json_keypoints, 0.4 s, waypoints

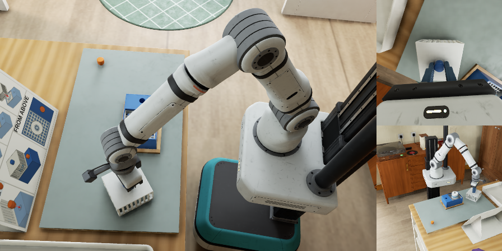R 502 266 903, 0 0 -100, 71 -70 0, 26. Base. Camera 339 610 1816, 2 -53 -85, -99 -15 7
{"arm": {"points": [501.5, 265.8, 1022.6, 485.4, 282.1, 902.6, 517.9, 250.1, 902.6]}, "base": [0.0, 0.0, 0.000]}

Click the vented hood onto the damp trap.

{"arm": {"points": [501.8, 265.9, 1033.3, 494.6, 273.3, 913.3, 509.1, 258.9, 913.3]}, "base": [0.2, 0.0, 0.000]}
